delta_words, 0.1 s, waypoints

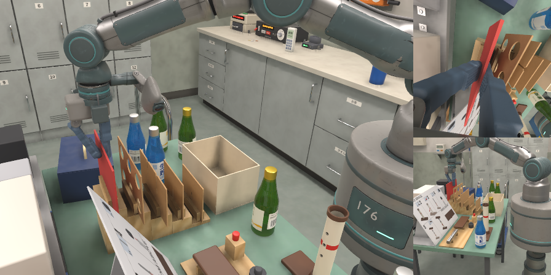R -227 401 667, 0 100 0, 89 0 45, 3. Base. Camera 628, 1 46 89, 100 -3 0

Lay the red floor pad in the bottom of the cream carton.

R right 1 up 50 away 1 tipaway 0 close 3 B500500500
